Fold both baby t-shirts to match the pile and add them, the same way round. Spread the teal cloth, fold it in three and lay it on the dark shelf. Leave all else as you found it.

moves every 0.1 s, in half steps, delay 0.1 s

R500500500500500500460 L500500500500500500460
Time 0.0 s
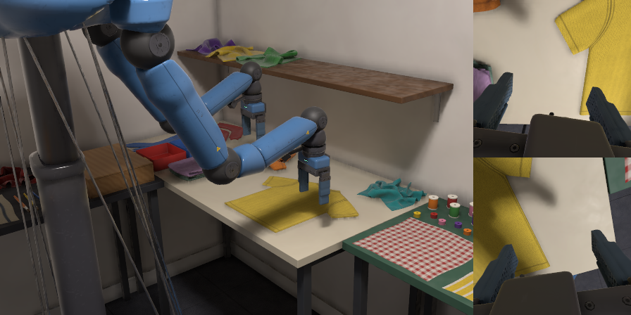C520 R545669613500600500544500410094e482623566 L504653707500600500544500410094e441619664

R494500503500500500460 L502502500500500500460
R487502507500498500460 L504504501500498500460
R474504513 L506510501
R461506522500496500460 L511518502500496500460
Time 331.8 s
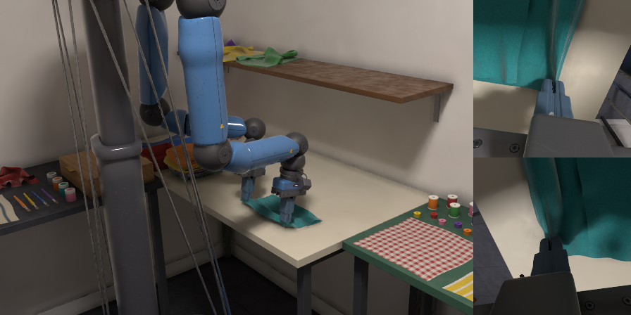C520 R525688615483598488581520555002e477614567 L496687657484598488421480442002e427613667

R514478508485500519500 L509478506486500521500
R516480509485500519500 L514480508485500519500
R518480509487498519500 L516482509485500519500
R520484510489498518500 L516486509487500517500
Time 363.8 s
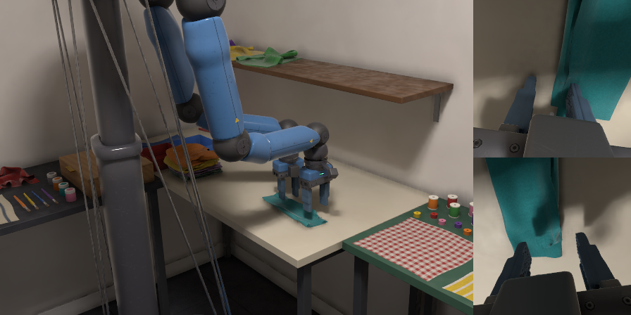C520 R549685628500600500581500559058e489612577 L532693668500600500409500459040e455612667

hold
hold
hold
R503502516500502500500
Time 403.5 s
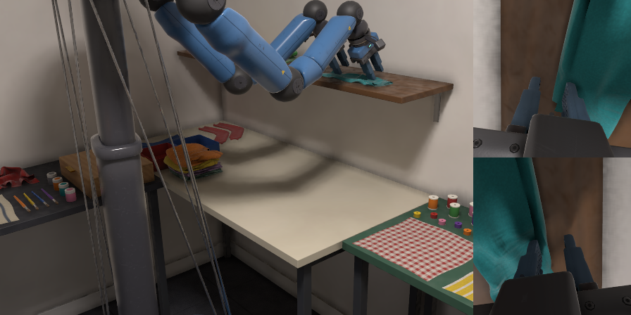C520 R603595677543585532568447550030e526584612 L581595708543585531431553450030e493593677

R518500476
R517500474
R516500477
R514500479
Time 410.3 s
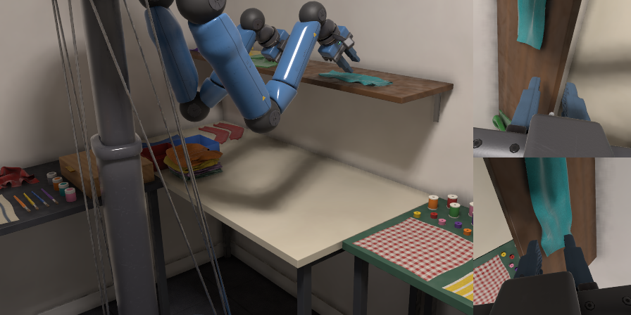C520 R581584661557571542557429542030e509601598 L541587695559568543445573460030e458611667

hold
hold
R488502488502500500530 L495506495500500500530
R477506474 L492516489
R464510460 L486526482498500500500
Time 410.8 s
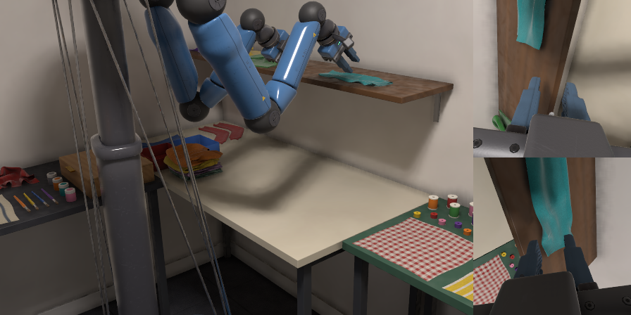C520 R580584660557571542557429542030e509602598 L541588695559568543445573460030e458611667

R454514450 L483534477498500502500
R451518446500500498500 L481540473499500504500
R456524450 L479544474497500505500
R463536456 L477548474495500505500
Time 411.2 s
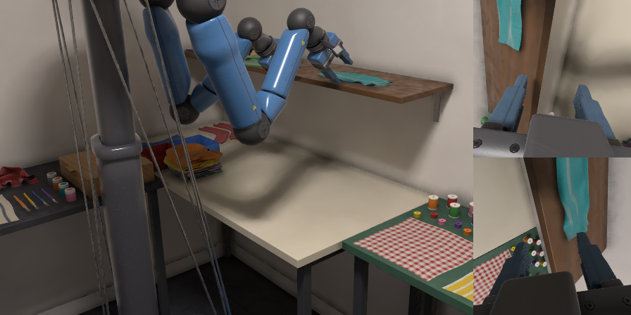C520 R571587650558570543556428541060e500607589 L538596690558570542443572459060e449613666

R468550463497500505500 L477554476495500505500
R471568465494500509500 L475564474495500507500
R473584467494500509500 L470572471493500507500
R473594467492500510500 L470576469492500510500
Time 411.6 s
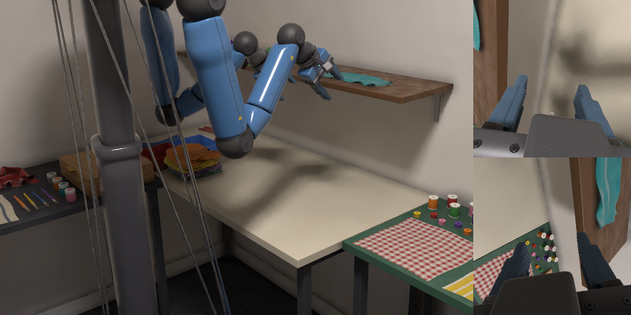C520 R563598641555573541558431543060e489612578 L532608684554574540440568457060e437614666

R473596467492500512500 L470574471492500510500
R478590472492500512500 L473568475494500509500
R483582477494500509500 L477558478495500507500
R489560484495500505500 L483542485495500507500
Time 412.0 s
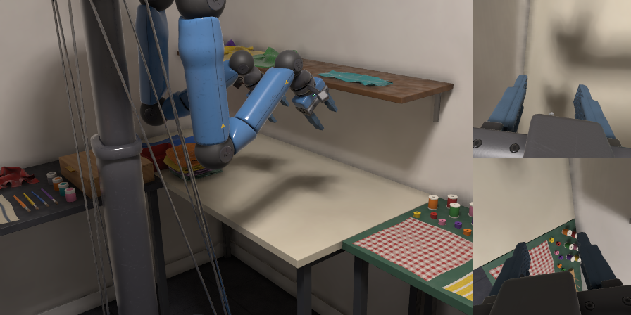C520 R558617634550578537563438546060e477614567 L526623679550579536436562453060e426613668

R492538489497500505500 L488528492
R495518495 L495514495
R500504498498500500500
R500500500
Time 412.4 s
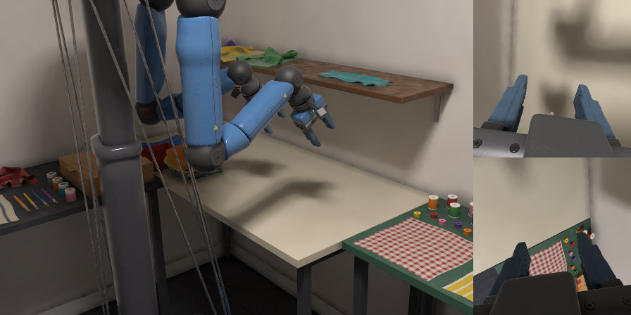C520 R555629631546582535566442548060e473614563 L523631675546582535434558452060e422613669

L500498500498500500500
hold
hold
hold
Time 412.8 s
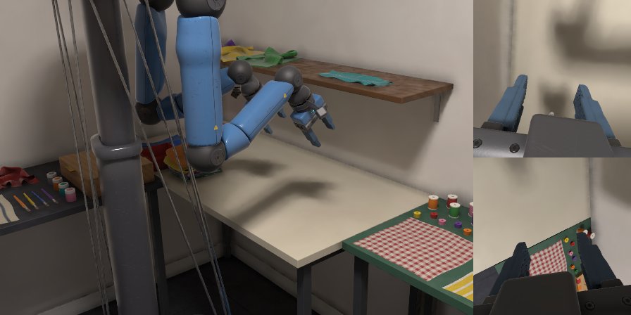C520 R555629631546582534566443549060e473614563 L523631675546582534434557451060e423613669

hold
hold
R502500502
hold
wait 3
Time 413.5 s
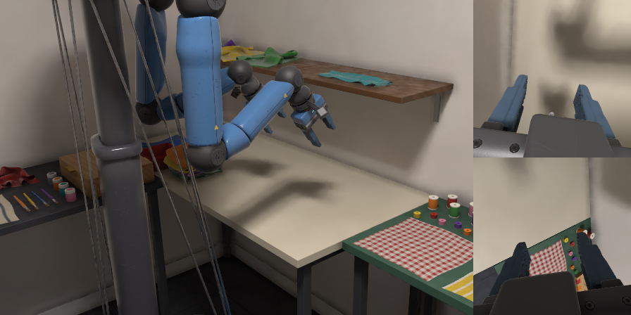C520 R556629631546582534566443549060e474614564 L523631675546582534434557451060e423613669

hold
hold
hold
hold
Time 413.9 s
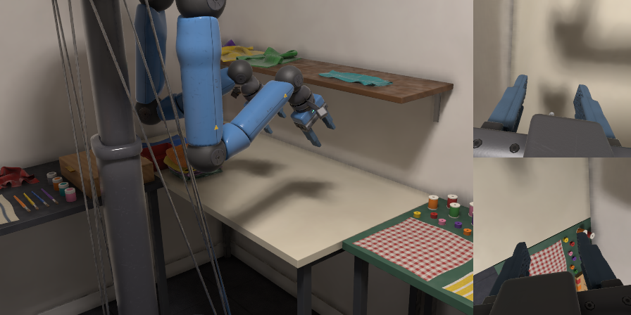C520 R556629631546582534566443549060e474614564 L523631675546582534434557451060e423613669

hold
hold
hold
hold
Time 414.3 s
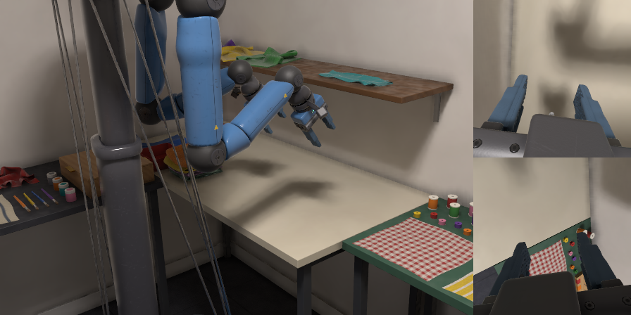C520 R556629631546582534566443549060e474614564 L523631675546582534434557451060e423613669

done
